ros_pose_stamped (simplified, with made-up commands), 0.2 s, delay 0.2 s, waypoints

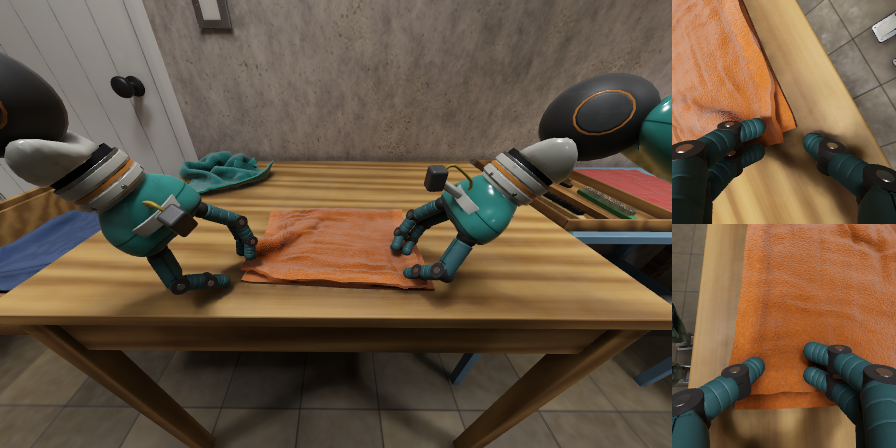R 447 -109 826, 12 53 -84, 99 0 14, 32, tips 0 -25 145, 12 24 147, -12 24 147. L 426 147 833, 23 -40 -89, -76 49 -42, 31, tips 0 25 145, 12 -23 146, -12 -24 146. Base. Head 0 34. Camera 197 0 1060, 83 0 -57, 0 -100 0
right_pose: {position: {x: 0.4467, y: -0.1091, z: 0.8256}, orientation: {x: -0.664, y: -0.692, z: -0.243, w: 0.147}}
right_gripper: {position: 0.0318}
right_thumb: {thumb_x: 0.0000, thumb_y: -0.0249, thumb_z: 0.1452}
right_index: {index_x: 0.0115, index_y: 0.0242, index_z: 0.1465}
right_middle: {middle_x: -0.0115, middle_y: 0.0238, middle_z: 0.1465}
left_pose: {position: {x: 0.4263, y: 0.1474, z: 0.8334}, orientation: {x: -0.446, y: 0.862, z: -0.239, w: 0.012}}
left_gripper: {position: 0.0309}
left_thumb: {thumb_x: 0.0000, thumb_y: 0.0246, thumb_z: 0.1454}
left_index: {index_x: 0.0115, index_y: -0.0233, index_z: 0.1463}
left_middle: {middle_x: -0.0115, middle_y: -0.0235, middle_z: 0.1464}
base: {forward: 0.0000, left: 0.0000, turn_left: 0.000}
head: {pan: 0.000, tilt: 0.601}

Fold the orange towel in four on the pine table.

right_pose: {position: {x: 0.4466, y: -0.1091, z: 0.8252}, orientation: {x: -0.663, y: -0.692, z: -0.248, w: 0.143}}
right_thumb: {thumb_x: 0.0000, thumb_y: -0.0250, thumb_z: 0.1455}
right_index: {index_x: 0.0115, index_y: 0.0239, index_z: 0.1464}
right_middle: {middle_x: -0.0115, middle_y: 0.0247, middle_z: 0.1465}
left_pose: {position: {x: 0.4203, y: 0.1674, z: 0.8334}, orientation: {x: -0.446, y: 0.862, z: -0.240, w: 0.014}}
left_gripper: {position: 0.0314}
left_thumb: {thumb_x: 0.0000, thumb_y: 0.0247, thumb_z: 0.1454}
left_index: {index_x: 0.0115, index_y: -0.0232, index_z: 0.1462}
left_middle: {middle_x: -0.0115, middle_y: -0.0233, middle_z: 0.1463}
base: {forward: -0.0002, left: 0.0001, turn_left: 0.000}
head: {pan: 0.000, tilt: 0.597}
